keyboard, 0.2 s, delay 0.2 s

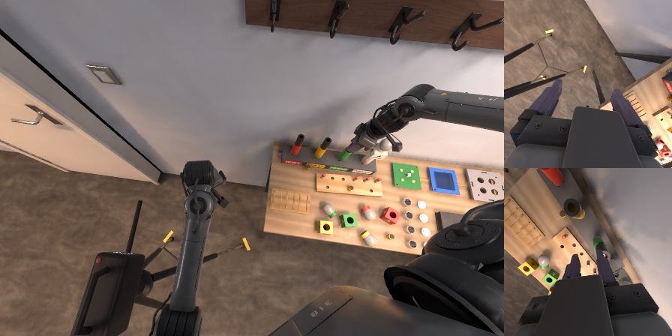R 397 739 383, -11 99 8, 52 -1 86, 32. L -149 727 207, -6 99 10, 85 0 53, 94. Base. Camera 967, 0 93 36, 100 0 0

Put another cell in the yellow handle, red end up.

R> a17 f37 s16 e3
